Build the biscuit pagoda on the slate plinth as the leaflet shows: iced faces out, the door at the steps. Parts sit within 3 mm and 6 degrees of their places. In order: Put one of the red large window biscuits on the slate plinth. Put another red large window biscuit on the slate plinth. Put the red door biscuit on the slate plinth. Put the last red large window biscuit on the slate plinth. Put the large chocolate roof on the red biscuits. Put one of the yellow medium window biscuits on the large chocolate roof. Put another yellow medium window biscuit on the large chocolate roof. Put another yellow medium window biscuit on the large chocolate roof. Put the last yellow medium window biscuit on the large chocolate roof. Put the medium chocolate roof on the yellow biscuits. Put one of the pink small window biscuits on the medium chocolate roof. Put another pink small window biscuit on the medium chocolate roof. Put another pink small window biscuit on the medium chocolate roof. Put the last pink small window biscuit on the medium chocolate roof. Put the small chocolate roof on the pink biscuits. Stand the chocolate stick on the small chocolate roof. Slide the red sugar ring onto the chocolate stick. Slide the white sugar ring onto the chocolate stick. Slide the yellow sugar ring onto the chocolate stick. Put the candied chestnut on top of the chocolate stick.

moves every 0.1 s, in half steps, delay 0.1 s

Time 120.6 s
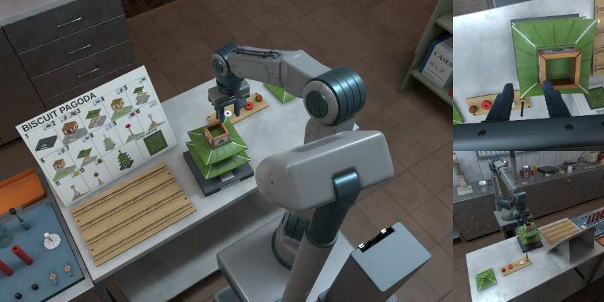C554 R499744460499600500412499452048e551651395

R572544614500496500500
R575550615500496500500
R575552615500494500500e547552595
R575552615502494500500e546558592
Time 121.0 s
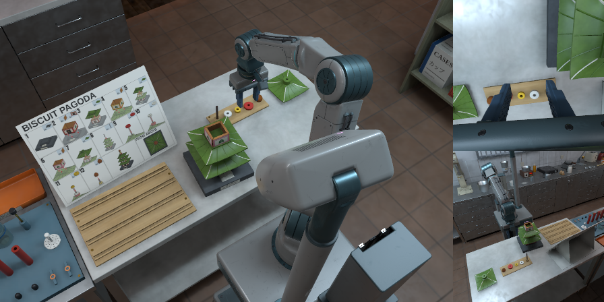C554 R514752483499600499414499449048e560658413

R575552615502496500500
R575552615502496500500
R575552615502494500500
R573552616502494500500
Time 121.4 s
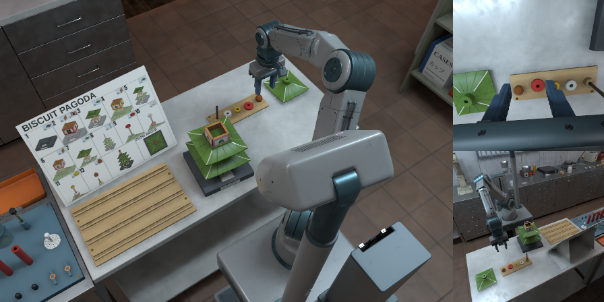C554 R529763506499600499416499446048e568671432

R573550616502496500500e524588577
R572550614502496500500
R569550608502496500500
R556548589502496500500
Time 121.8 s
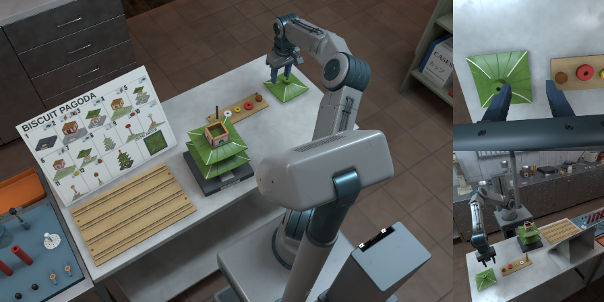C554 R546775532499600499418499443048e573694451

R536542561
R521528534
R508512515
hold
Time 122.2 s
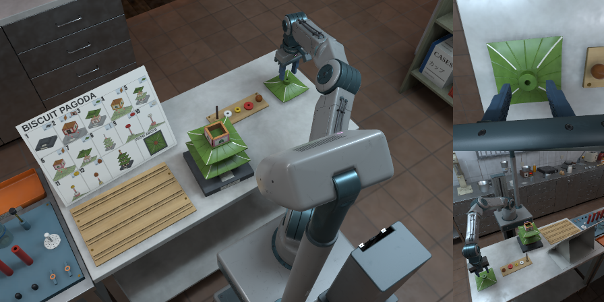C554 R552781540499600500418499443048e572703456

R498498500
hold
R498510500
R498530500
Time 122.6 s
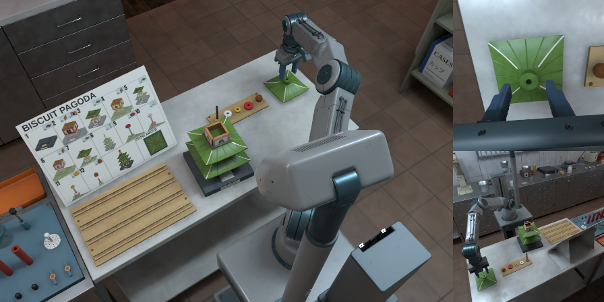C554 R552781541499600500418499443048e572703457

R500540500
R500536500
R500522500
R500512500
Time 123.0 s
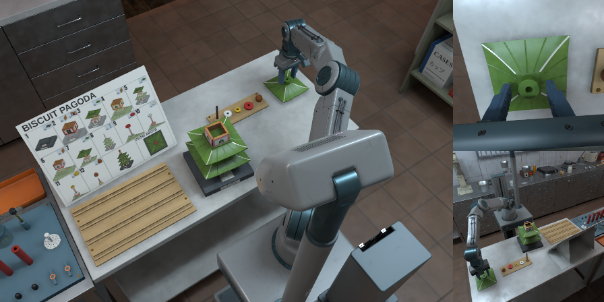C554 R551788541499600500418499443048e572706458

R500506500500498500500
hold
hold
hold
R500498500500500500479
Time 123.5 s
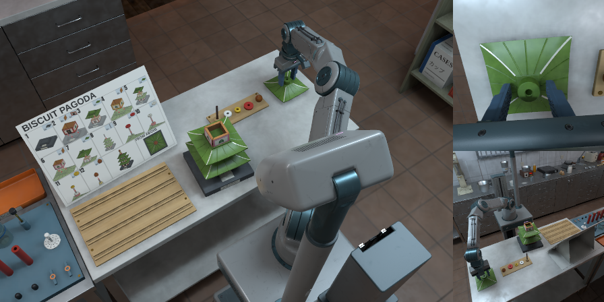C554 R551789541499600500419499442048e572706458

hold
hold
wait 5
R500498498
hold
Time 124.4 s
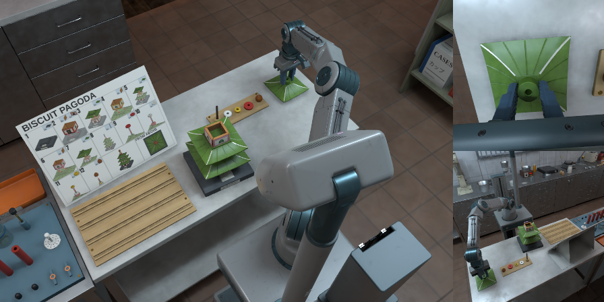C554 R551789541499600500419499442030e572706458

hold
hold
R500472500
R500440498500502500500
R497404495e498462482
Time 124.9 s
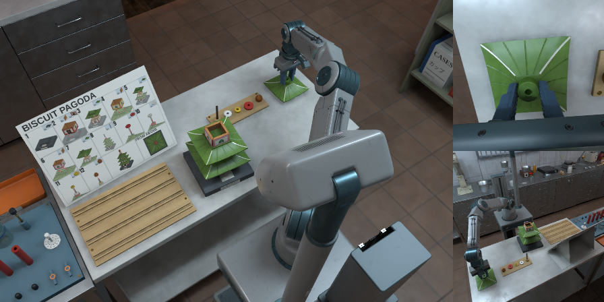C554 R552788541499600500419499442030e572706458

R491384488500504500500e496452476
R480376472e495436464
R467382453500504500500e493424454
R454400431e493418442
